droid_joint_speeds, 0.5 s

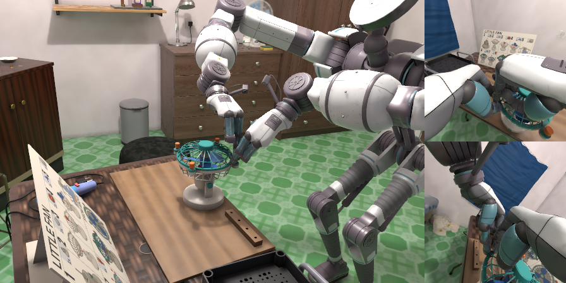R joints 149 35 -123 103 -10 14 112, 750 74 916, 7 42 -90, 30 85 43, 0, tips 29 54 100, 26 60 154, 8 54 93. L joints 135 47 -102 126 45 -79 137, 744 85 896, 32 -42 -85, -77 -64 2, 0, tips 21 -43 153, 24 -72 155, 9 -55 79. Torso joints 281. Base. Camera 1246 836 1338, -45 -80 -40, -88 47 5

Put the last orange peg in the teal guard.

[-0.02, 0.00, 0.00, 0.00, 0.00, -0.01, -0.01, 1.00, 0.000, 0.000, 0.000, -0.002, 0.004, 0.003, 0.000, 0.000, 0.000, 0.00, 0.00, 0.00, 0.00, 0.00, 0.00, 0.00, 1.00, 0.000, 0.011, 0.004, -0.001, -0.010, 0.004, 0.000, 0.001, 0.009, 0.000, 0.000, 0.000, 0.000]
